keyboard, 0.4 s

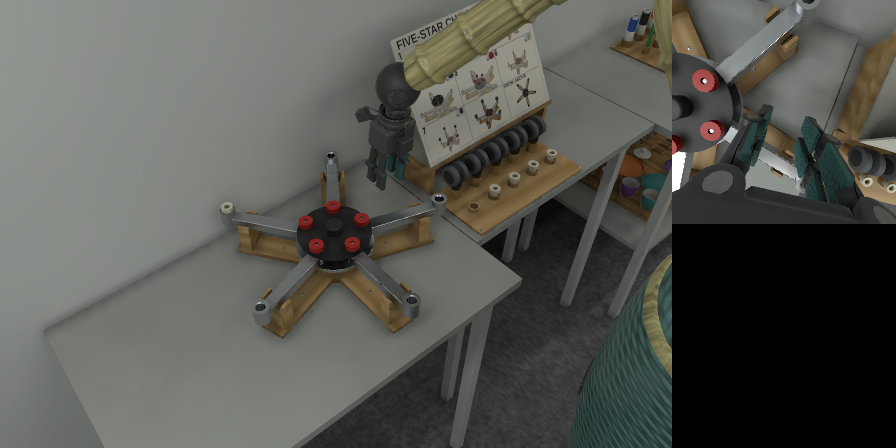R 69 885 1030, -8 99 8, 79 1 61, 40. Camera 1033, -3 71 70, 100 4 0

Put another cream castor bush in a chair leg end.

> d101 f1 w21
